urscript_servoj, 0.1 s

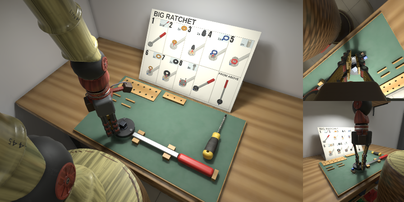R joints -20 -9 41 131 0 17 -121, 291 96 66, -1 0 -100, 63 78 -1, 14. Torso joints 258. Camera 18 -244 654, 56 35 -75, 47 -88 -6
servoj([-0.3498, -0.1573, 0.7143, 2.2934, 0.0009, 0.2948, -2.1126])
rq_move(227)
set_torso([0.258])

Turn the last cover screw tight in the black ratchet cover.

servoj([-0.3434, -0.1600, 0.7148, 2.2996, -0.0123, 0.2911, -2.6386])
